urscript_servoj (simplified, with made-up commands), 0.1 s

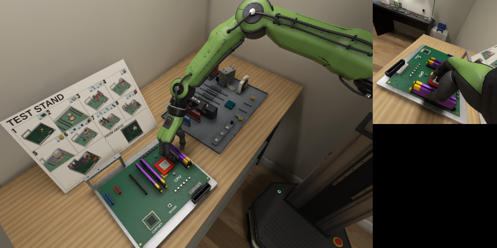R joints -48 105 80 26 112, 451 -497 77, -2 28 -96, 100 8 0, 36, tips 14 21 124, 24 72 125, 7 72 125, -10 40 66. Torso joints 692. Base. Camera 685 -168 730, -41 -48 -78, -76 65 0
servoj([-0.8441, 1.8324, 1.3962, 0.4600, 1.9511])
rq_move(159)
set_thumb([0.014, 0.021, 0.124])
set_index([0.024, 0.072, 0.125])
set_middle([0.007, 0.072, 0.125])
set_ring([-0.010, 0.040, 0.066])
set_torso([0.692])
set_base([0.000, 0.000, 0.0000])

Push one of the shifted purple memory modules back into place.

servoj([-0.8469, 1.8631, 1.4207, 0.3932, 1.9569])
rq_move(160)
set_thumb([0.015, 0.021, 0.124])
set_middle([0.006, 0.072, 0.125])
set_torso([0.689])
